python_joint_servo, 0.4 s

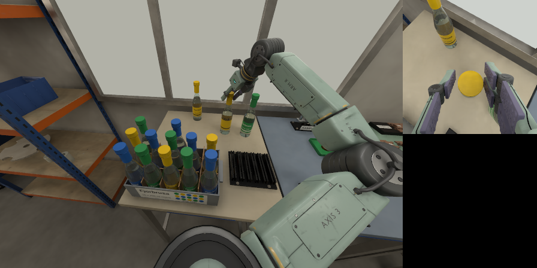R joints 62 102 -67 91 -77 77 1, 832 -58 218, 48 32 -82, 55 -84 0, 46. Torso joints 609. Base. Head 6 42. Camera 239 9 506, 74 8 -67, 11 -99 0
arm.servo_j([1.074, 1.779, -1.171, 1.580, -1.349, 1.347, 0.012])
arm.gripper.move(0.046)
torso.move(0.609)
base.move(0.000, 0.000, 0.000)
head.move(0.106, 0.735)

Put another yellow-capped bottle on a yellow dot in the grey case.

arm.servo_j([1.071, 1.782, -1.171, 1.575, -1.346, 1.352, 0.011])
arm.gripper.move(0.003)
head.move(0.104, 0.734)
